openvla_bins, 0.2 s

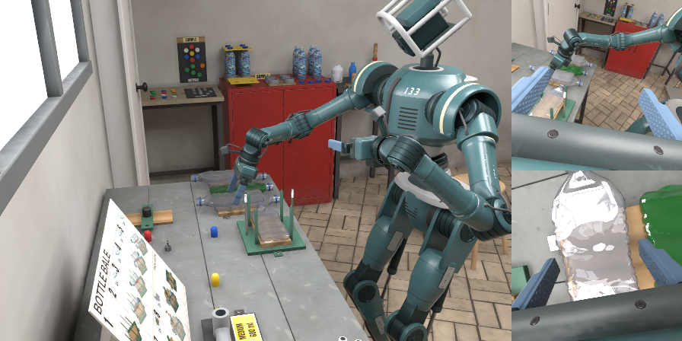R -75 82 1672, -38 89 24, -20 -33 92, 97. L 245 -71 1238, -34 -18 92, 94 -10 33, 110. Base. Camera 728, -2 -93 -36

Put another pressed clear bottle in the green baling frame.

128 129 128 128 128 128 226 128 128 128 128 128 128 255 128 128 128
